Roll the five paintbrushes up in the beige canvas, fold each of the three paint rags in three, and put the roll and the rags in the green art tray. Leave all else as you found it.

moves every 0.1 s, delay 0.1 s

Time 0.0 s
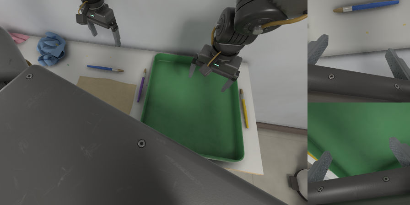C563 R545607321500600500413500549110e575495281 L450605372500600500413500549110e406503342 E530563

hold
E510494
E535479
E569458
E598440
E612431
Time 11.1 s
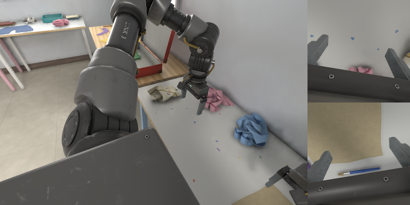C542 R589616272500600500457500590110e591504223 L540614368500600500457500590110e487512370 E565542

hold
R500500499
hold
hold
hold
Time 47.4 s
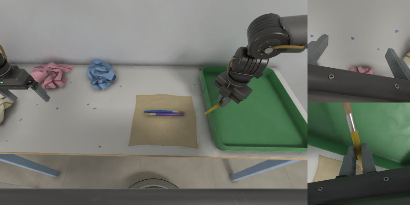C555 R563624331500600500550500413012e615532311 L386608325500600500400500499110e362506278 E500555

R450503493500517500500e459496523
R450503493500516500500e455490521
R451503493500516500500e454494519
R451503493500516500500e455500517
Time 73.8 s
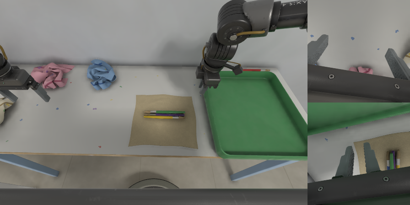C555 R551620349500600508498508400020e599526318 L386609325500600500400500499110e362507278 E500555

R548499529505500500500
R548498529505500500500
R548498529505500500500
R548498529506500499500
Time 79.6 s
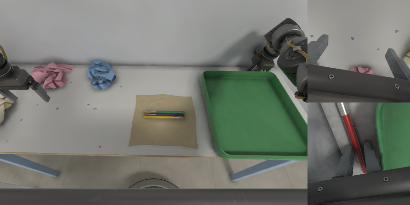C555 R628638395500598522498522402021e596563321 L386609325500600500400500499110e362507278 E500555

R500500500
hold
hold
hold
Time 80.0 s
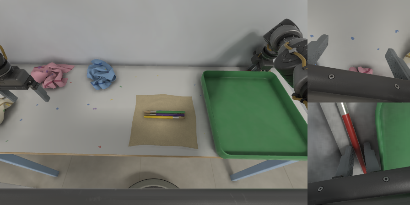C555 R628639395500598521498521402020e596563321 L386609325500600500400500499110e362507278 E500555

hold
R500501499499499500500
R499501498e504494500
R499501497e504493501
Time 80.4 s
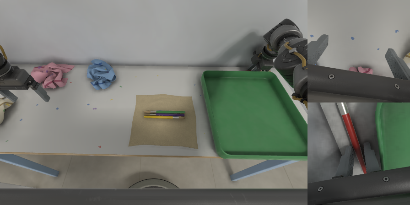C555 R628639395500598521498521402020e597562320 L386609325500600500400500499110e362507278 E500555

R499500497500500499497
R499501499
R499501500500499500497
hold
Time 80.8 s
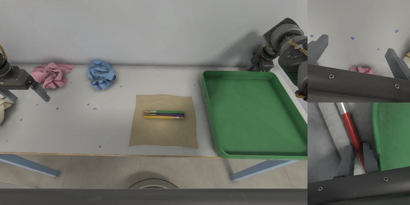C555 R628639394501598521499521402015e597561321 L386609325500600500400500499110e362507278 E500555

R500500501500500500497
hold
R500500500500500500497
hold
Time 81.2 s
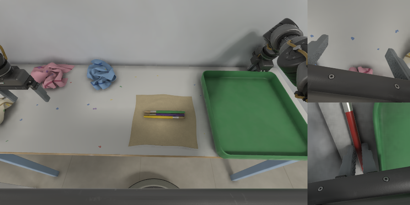C555 R628639395501598520499520402013e597561321 L386609325500600500400500499110e362507278 E500555

R500500500500500500497
hold
hold
hold
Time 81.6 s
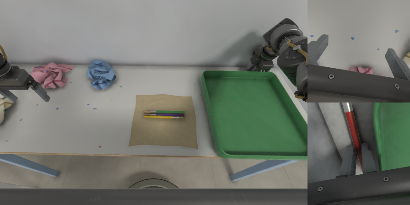C555 R628639395501598520499520402012e597561321 L386609325500600500400500499110e362507278 E500555

R500490498
R500480495
R500472494
R499473492
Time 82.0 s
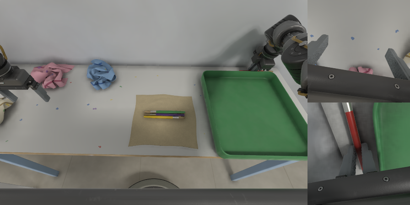C555 R627636394501598521499521402012e599557320 L386609325500600500400500499110e362507278 E500555

R498473493
R496475493
R485485488500500501500
R472494483501500500500
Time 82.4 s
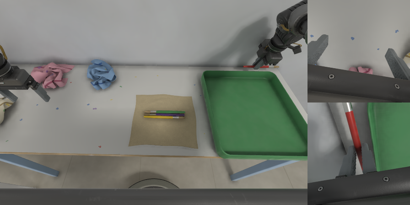C555 R626625391501598521499521402012e609543316 L386609325500600500400500499110e362507278 E500555

R462499479503500500500
R458498479503500500500
R456500477503500501500e522492483
R456501478503500501500
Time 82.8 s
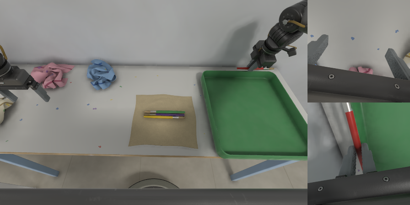C555 R612624383501597524499524403012e621539308 L386609325500600500400500499110e362507278 E500555

R456502477503500501500
R457501477502500500500
R457501478502499500500
R458501478502499500500
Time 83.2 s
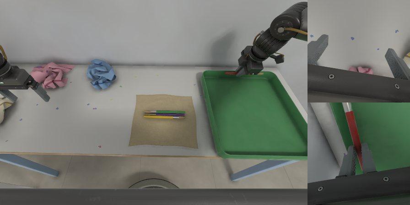C555 R597624376501596528499528404012e624538305 L386609325500600500400500499110e362507278 E500555

R457501478503500501500
R457501477
R457501478502500500500e487497510
R457501478503499500500e484497512
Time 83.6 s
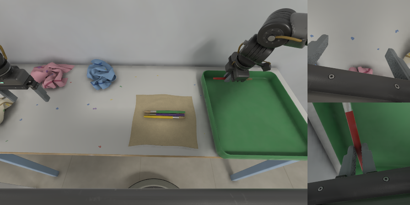C555 R581624367501595532498532405012e623539306 L386609325500600500400500499110e362507278 E500555

R457500478503500500500e480497514
R457501477503500500500e478499515
R457500478e473497517
R458500478502500500500
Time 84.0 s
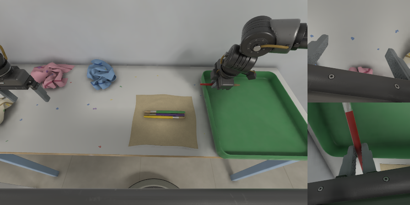C555 R564624358501593536499536407012e616538312 L386609325500600500400500499110e362507278 E500555

R457500478503500500500e463493519
R457501478503500500500e457487519
R458501478503499500500e452486518
R457500478e446482516
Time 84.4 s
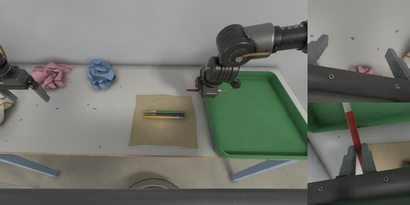C555 R546625348501592539499539408012e597534320 L386609325500600500400500499110e362507278 E500555

R457500477502500500500e442483514
R458500478503500500500e438482510
R457500477503500500500e433483506
R458500478503500500500e435488503
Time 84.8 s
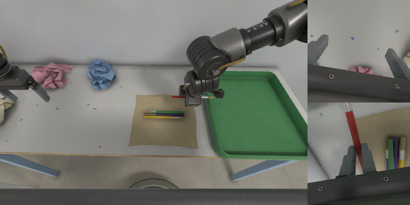C555 R529625340501590543499543410012e573527325 L386609325500600500400500499110e362507278 E500555

R457500478502500500500e433489498
R458501478502500500500e431488492
R465505482502500500500e442493491
R473510486
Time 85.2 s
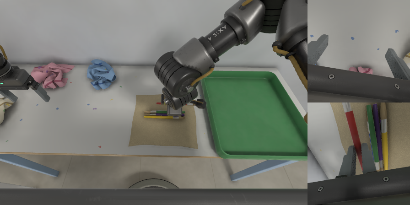C555 R512625331501589546499546411012e547523322 L386609325500600500400500499110e362507278 E500555

R479514489
R481515490
R486513493
R493509497
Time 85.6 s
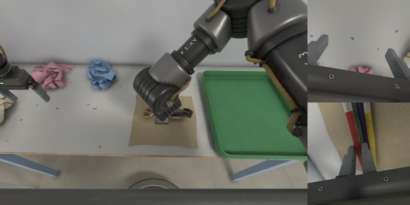C555 R505630327501589547499547411012e539527322 L386609325500600500400500499110e362507278 E500555

R498506500
R501507500
R501507500
R500506499
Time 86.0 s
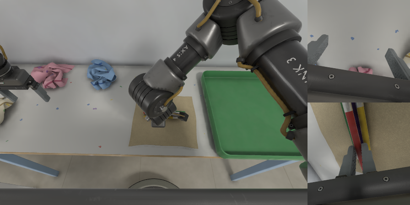C555 R503634326501589547499547411012e537531322 L386609325500600500400500499110e362507278 E500555

R500504499
hold
hold
R500500500
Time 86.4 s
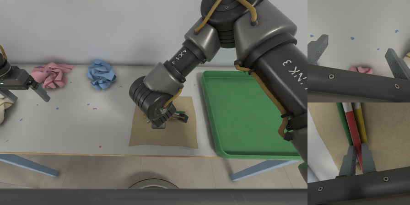C555 R503635326501588547499547412012e537532322 L386609325500600500400500499110e362507278 E500555

hold
R500500500500500500507
hold
hold
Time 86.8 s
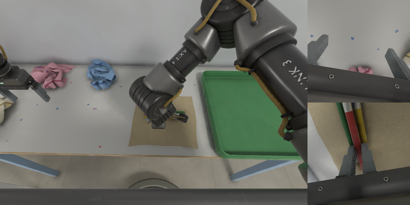C555 R503635326501588547499547412019e537532322 L386609325500600500400500499110e362507278 E500555

hold
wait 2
R500497499
R500491496
R500486493
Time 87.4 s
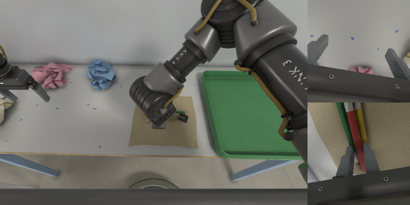C555 R503635326501589547499547411019e537532322 L386609325500600500400500499110e362507278 E500555

R500484491
R500486492
R500492495
R500497499
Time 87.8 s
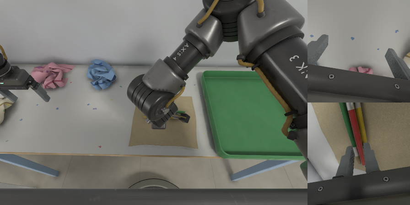C555 R503629323500588547499547412019e535526320 L386609325500600500400500499110e362507278 E500555

hold
hold
R511499512495500500504
R523498524489500500508
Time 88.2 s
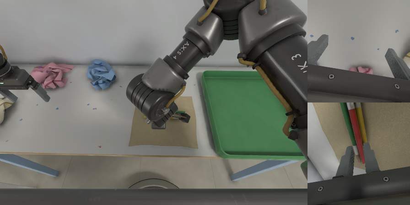C555 R503629323501589546499546411019e538526321 L386609325500600500400500499110e362507278 E500555

R531497532486500500500
R531497532485500501504e565496506
R530496532485500501500
R529495532486500501504
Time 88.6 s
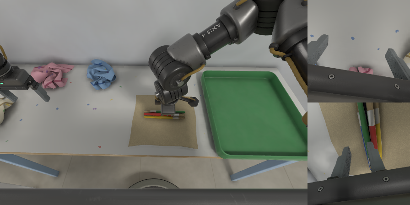C555 R514628335501596529499529404031e563525324 L386609325500600500400500499110e362507278 E500555

R529496531486500500500
R530497531486500500505
R530496531485500501500
R527496529486500501500
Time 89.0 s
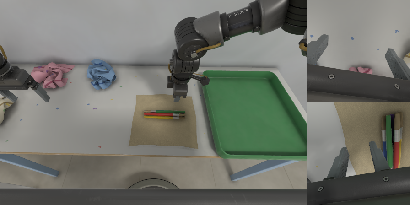C555 R525626347500599510499510401040e576526324 L386609325500600500400500499110e362507278 E500555

R518496519
R507498508497500500500
R501499501
hold
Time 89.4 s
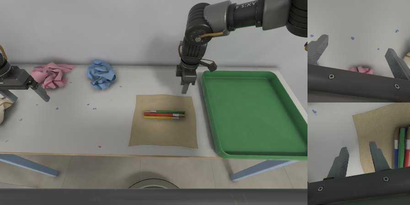C555 R531625354499600499499499400040e578527324 L386609325500600500400500499110e362507278 E500555

hold
hold
L499499499
L496498498500499500500
L493497497501498499500
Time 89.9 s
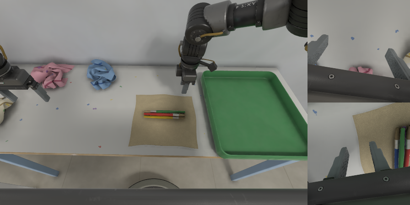C555 R531625354500600500499500400040e578527324 L386608325500600500400500499110e362506277 E500555

L491497497501498498500
L489496495502497498500e492499486
L486495494502496498500e492498483
L485495492502496497500e489500479
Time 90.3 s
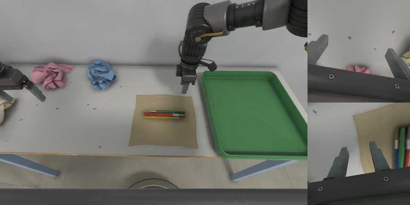C555 R531625354500600500499500400040e578527324 L383607324502600501400502497110e359507274 E500555

L484496491502496496500e487504477
L484496490502496495500e486505475
L484498489502495494500e485508473
L485499488503495493500e484511470
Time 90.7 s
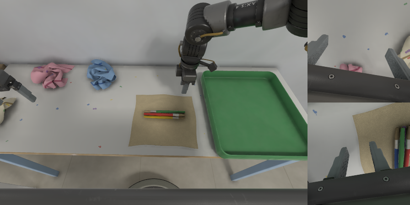C555 R531625354500600500499500400040e578527324 L377606321507600505401507491110e355508265 E500555

L487501487503495492500e484514469
L490503487504496491500e484518469
L494506487504496490500e485522471
L499509489504497489500e485526472
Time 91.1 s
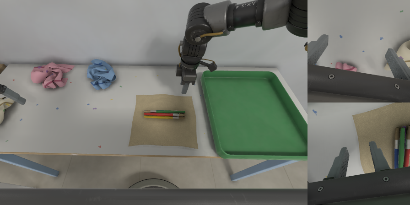C555 R531625354500600500499500400040e578527324 L371606316517598510403518485110e348513252 E500555

L504512491504498488500e486531474
L510513493505500486500e487536476
L516515496505501485500e488541480
L523515500506503484500e491541486
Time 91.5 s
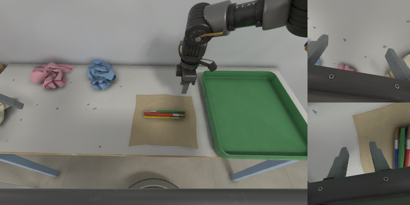C555 R531625354500600500499500400040e578526324 L373611312535592517409538485110e342529240 E500555

L530516503506505483500e493545492
L537514507506507483500e495546499
L544511511507508483500e498548506
L549509514508510484500e501547511
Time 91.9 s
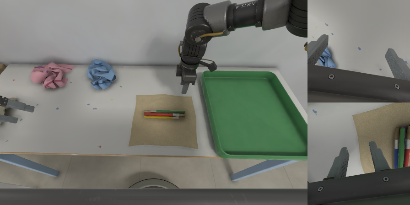C555 R531625354500600500499500400040e578527324 L385617314556580521419558495110e340547239 E500555

L555504517508512484500e504545521
L560500519509515484500e508543528
L563498519509516486500e511538535
L565498518509517488500e515535541
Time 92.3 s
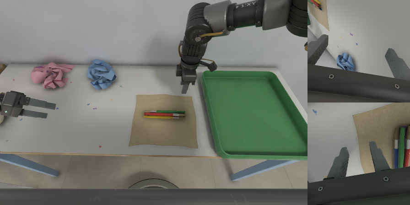C555 R531625354500600500499500400040e578526324 L407618320575564517434573516110e342564249 E500555

L566498517508518492500e518526549
L567499515508520495500e523522554
L566498513509521498500e526513558
L564496510509522500500e529504557
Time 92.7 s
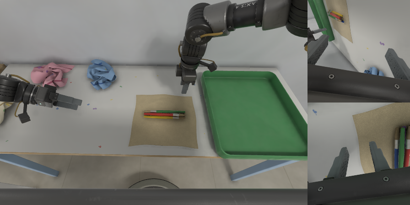C555 R531625354500600500499500400040e578527324 L429618326583555506447577536110e348571263 E500555

L560494507510522503500e532495559
L555493505511522505500e534487557
L550493503511522507500e536480554
L543493502511522509500e537471550
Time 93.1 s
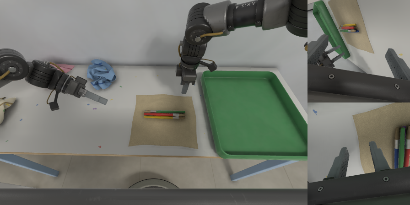C555 R531625354500600500499500400040e578527324 L456616330580558486461568563110e363569292 E500555

L537493502512521511500e539465548
L530493502513520512500e538460541
L523494503513519514500e539456537
Re498497500 L516494504512518514500e538454529
